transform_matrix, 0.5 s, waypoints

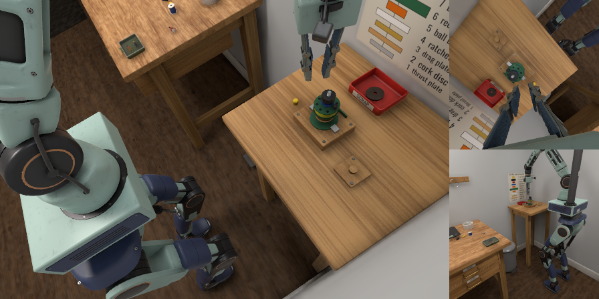R 547 -41 999, 0 0 -100, -88 47 0, 25. Base. Camera 246 -355 1479, 8 48 -87, 85 -49 -19
matrix: -0.473 -0.881 -0.001 0.547 -0.881 0.473 0.000 -0.041 0.000 0.000 -1.000 0.999; gripper: 0.025
base: 0.000 0.000 0.000

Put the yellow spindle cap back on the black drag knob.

matrix: -0.142 -0.990 -0.002 0.541 -0.990 0.142 0.002 0.006 -0.002 0.002 -1.000 0.970
